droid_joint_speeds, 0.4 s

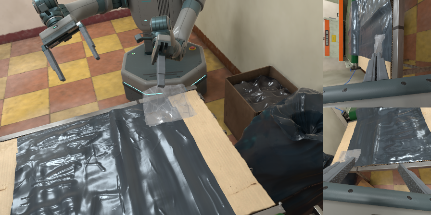R joints 98 28 -59 52 -98 71 -162, 913 -236 793, 66 42 -62, 23 -90 -37, 128. L joints 63 -21 -1 77 160 76 -68, 912 29 695, 91 -4 -42, -41 -29 -86, 2. Torso joints 200. Camera 1804 90 1327, -77 -6 -64, 0 100 -10

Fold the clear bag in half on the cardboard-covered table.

[0.00, 0.00, 0.00, 0.00, 0.00, 0.00, 0.00, 0.00, -0.01, 0.04, -0.05, -0.03, 0.03, -0.04, -0.03, 0.98, -0.001]
